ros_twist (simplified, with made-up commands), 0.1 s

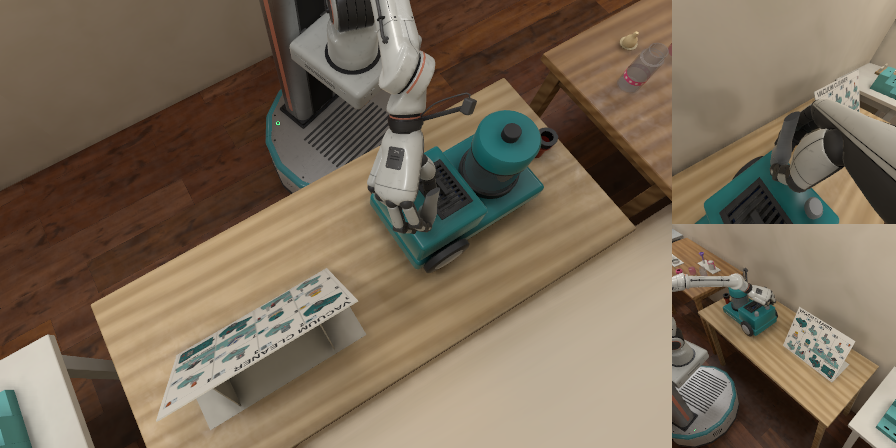R 590 -348 241, 44 11 -89, 25 -97 0, 29, tips 21 39 176, 34 89 178, 8 90 178, -14 61 79, -31 59 72. Base. Camera 715 -697 1133, -26 22 -94, 73 69 -4

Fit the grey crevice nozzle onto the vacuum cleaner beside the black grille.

twist: {linear: {x: 0.003, y: -0.011, z: -0.023}, angular: {x: -0.08, y: 0.16, z: 0.00}}
gripper: {position: 0.014}
thumb: {thumb_x: 0.000, thumb_y: 0.000, thumb_z: 0.000}
index: {index_x: 0.000, index_y: 0.000, index_z: 0.000}
middle: {middle_x: 0.000, middle_y: 0.000, middle_z: 0.000}
ring: {ring_x: 0.000, ring_y: 0.000, ring_z: 0.000}
little: {little_x: 0.000, little_y: 0.000, little_z: 0.000}
cmd_vel: {linear: {x: 0.000, y: 0.000}, angular: {z: 0.00}}
